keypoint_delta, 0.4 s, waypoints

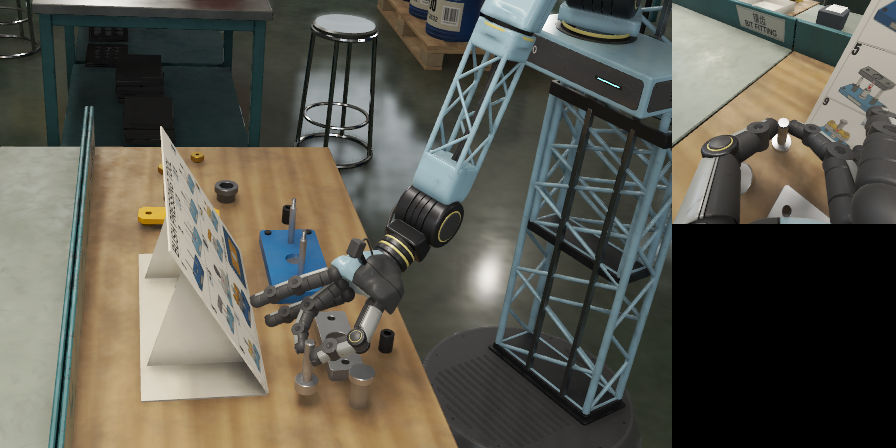R 41 827 1102, -61 55 -58, -69 0 72, 9, tips 0 -19 175, 30 111 168, 0 14 177, -30 111 168. Camera 928, 4 49 87, 100 -9 0

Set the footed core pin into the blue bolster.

R480455597518501489526501472t500522490i500490505m500465480r500490505
